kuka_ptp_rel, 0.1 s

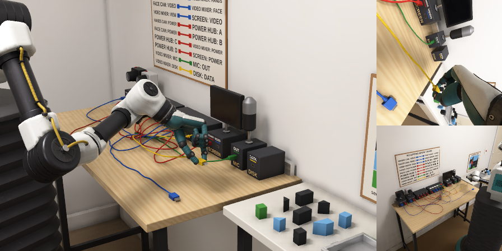R joints -12 33 117 -11 -78 15, 362 -468 109, -12 -55 -82, 98 -20 -1, 4, tips 17 33 124, 16 60 125, 7 45 63, -11 43 56, -22 41 51. Torso joints 415. Base. Camera -585 -1251 600, 72 62 -31, 65 -76 -3

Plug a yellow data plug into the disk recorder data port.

PTP_REL {A1 -1.02, A2 3.74, A3 -0.84, A4 4.85, A5 5.63, A6 -2.75}
GRIP(0.0)
